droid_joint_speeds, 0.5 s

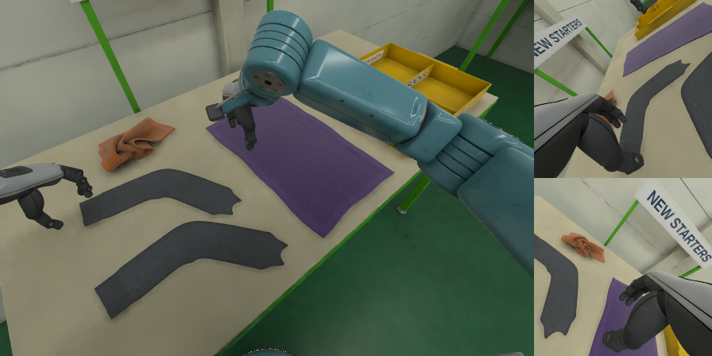R joints 76 14 -63 100 41 -90 49, 527 10 215, 1 0 -100, 93 37 1, 58, tips 15 11 124, 21 84 126, 4 85 125. L joints 11 38 14 123 53 -90 -7, 435 348 132, 1 -1 -100, -93 37 -1, 58, tips 15 -11 124, 21 -84 126, 4 -85 125. Torso joints 305. Base. Head -5 52. Camera 144 -6 554, 62 -5 -79, -8 -100 0

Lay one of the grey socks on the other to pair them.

[-0.23, 0.01, -0.14, -0.16, 0.10, 0.57, -0.63, 0.42, 0.000, 0.006, 0.000, 0.000, -0.004, 0.000, 0.000, -0.005, 0.000, 0.29, 0.11, -0.21, -0.72, 0.47, 0.14, -0.96, 0.41, 0.000, -0.004, 0.000, 0.000, 0.003, 0.000, 0.000, 0.006, -0.001, 0.000, 0.000, 0.000, 0.000, 0.00, 0.00]
